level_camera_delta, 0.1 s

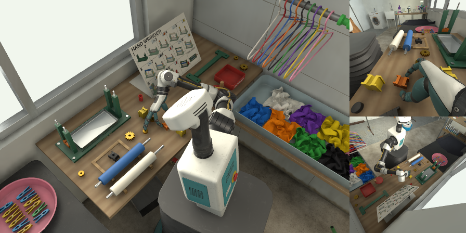R -50 1237 951, 38 79 -48, -79 1 -61, 81, tips 15 18 124, 21 75 125, 4 153 102, -17 145 97, -38 122 87. Base. Camera 1255, 0 78 62, 100 0 0

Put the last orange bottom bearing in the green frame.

R500500500500500500490t504513500i500495500m500500500r500500500l499502497
